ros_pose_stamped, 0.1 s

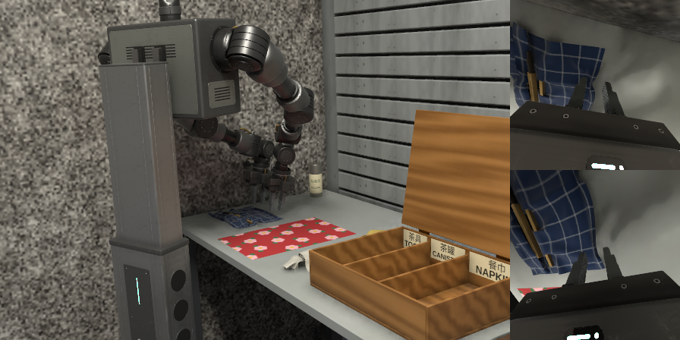R 517 -18 37, -8 18 -98, 90 -40 -15, 30. L 576 105 35, -14 7 -99, 90 -42 -15, 30. Base. Camera -1255 -1229 639, 79 58 -21, 58 -81 -6
right_pose: {position: {x: 0.5166, y: -0.0181, z: 0.0372}, orientation: {x: -0.837, y: -0.537, z: -0.017, w: 0.099}}
right_gripper: {position: 0.0300}
left_pose: {position: {x: 0.5761, y: 0.1050, z: 0.0345}, orientation: {x: -0.841, y: -0.536, z: 0.040, w: 0.065}}
left_gripper: {position: 0.0299}
base: {forward: 0.0000, left: 0.0000, turn_left: 0.000}

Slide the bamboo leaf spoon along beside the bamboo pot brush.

right_pose: {position: {x: 0.5045, y: -0.0214, z: 0.0581}, orientation: {x: -0.840, y: -0.536, z: -0.036, w: 0.073}}
left_pose: {position: {x: 0.5673, y: 0.1013, z: 0.0524}, orientation: {x: -0.842, y: -0.537, z: 0.025, w: 0.041}}
